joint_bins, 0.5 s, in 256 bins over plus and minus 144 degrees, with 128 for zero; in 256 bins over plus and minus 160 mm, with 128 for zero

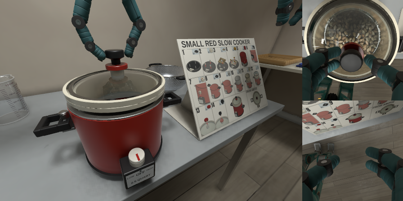R joints 100 89 -74 100 105 -98 120, 437 -380 310, -1 -5 -100, 7 -100 4, 40, tips 0 -29 146, 12 28 147, -12 28 146. L joints 114 37 -85 88 -72 84 -3, 454 1 249, -1 0 -100, 25 -97 0, 36, tips 0 27 145, 12 -25 146, -12 -28 147. Torso joints 474. Base. Head -12 29. Camera 197 -18 273, 86 -18 -48, -20 -98 0

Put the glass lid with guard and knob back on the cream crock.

128 128 128 128 128 128 128 81 128 128 128 128 128 128 128 128 128 128 128 128 128 128 128 128 97 128 128 128 128 128 128 128 129 128 128 128 128 128 128 128
